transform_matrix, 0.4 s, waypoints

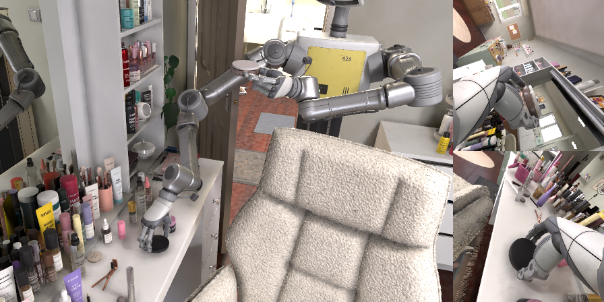R 651 -542 29, 2 -1 -100, 88 -48 2, 73, tips 11 6 134, 26 95 135, 7 96 135, -11 44 67. L 562 -292 623, 10 -94 34, -100 -8 6, 49, tips 12 -8 134, 15 -98 136, 7 -49 67, -12 -47 60. Camera 1656 -189 921, -88 -12 -45, -16 98 6
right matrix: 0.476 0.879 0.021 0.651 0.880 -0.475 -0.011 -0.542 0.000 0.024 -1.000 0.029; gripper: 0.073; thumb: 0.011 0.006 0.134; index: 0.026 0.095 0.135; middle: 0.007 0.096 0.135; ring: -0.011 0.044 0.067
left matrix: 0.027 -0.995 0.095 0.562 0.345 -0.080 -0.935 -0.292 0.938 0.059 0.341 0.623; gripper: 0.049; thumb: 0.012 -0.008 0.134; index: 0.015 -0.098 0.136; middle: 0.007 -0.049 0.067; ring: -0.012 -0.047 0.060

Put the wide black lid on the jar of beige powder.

right matrix: 0.476 0.879 0.022 0.650 0.880 -0.476 -0.011 -0.541 0.001 0.025 -1.000 0.063; gripper: 0.058; thumb: 0.014 0.046 0.127; index: 0.024 0.075 0.134; middle: 0.006 0.076 0.132; ring: -0.011 0.045 0.063
left matrix: 0.026 -0.995 0.095 0.561 0.346 -0.080 -0.935 -0.291 0.938 0.057 0.342 0.624; gripper: 0.034; thumb: 0.019 -0.055 0.123; index: 0.020 -0.053 0.129; middle: 0.007 -0.048 0.068
